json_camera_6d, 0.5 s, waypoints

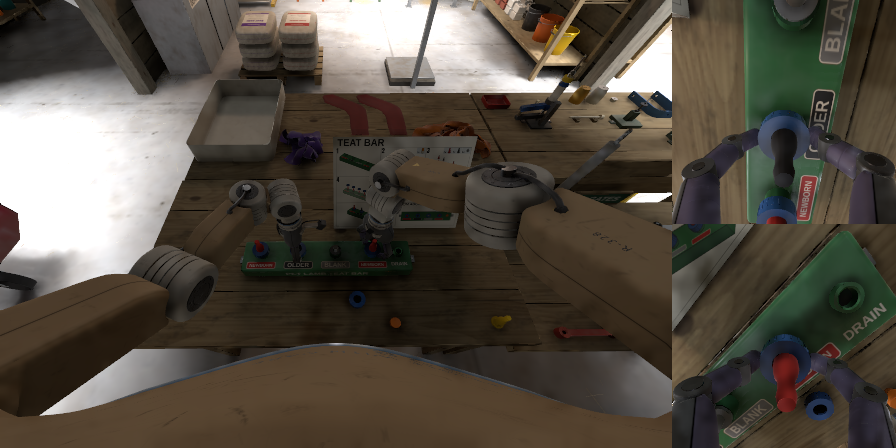R 108 71 735, 0 54 84, 68 62 -40, 40, tips 0 -28 145, 0 29 146. L -112 73 734, 0 54 84, 12 84 -53, 39, tips 0 28 146, 0 -27 146. Base. Head 0 57. Camera 737, 0 -54 -84
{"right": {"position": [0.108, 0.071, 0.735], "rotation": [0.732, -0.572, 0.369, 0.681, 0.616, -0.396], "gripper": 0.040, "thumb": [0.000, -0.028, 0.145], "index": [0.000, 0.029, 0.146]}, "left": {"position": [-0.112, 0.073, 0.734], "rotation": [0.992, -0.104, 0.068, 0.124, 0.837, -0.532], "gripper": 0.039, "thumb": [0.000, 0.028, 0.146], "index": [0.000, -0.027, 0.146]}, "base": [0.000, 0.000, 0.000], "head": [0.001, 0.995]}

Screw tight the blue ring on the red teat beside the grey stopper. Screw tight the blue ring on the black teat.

{"right": {"position": [0.108, 0.071, 0.736], "rotation": [0.927, 0.313, -0.205, -0.374, 0.779, -0.504], "gripper": 0.025, "thumb": [0.000, -0.004, 0.137], "index": [0.000, -0.007, 0.132]}, "left": {"position": [-0.112, 0.073, 0.734], "rotation": [0.537, 0.711, -0.455, -0.844, 0.452, -0.290], "gripper": 0.024, "thumb": [0.000, 0.004, 0.138], "index": [0.000, 0.008, 0.131]}, "base": [0.000, 0.000, 0.000], "head": [0.000, 0.994]}
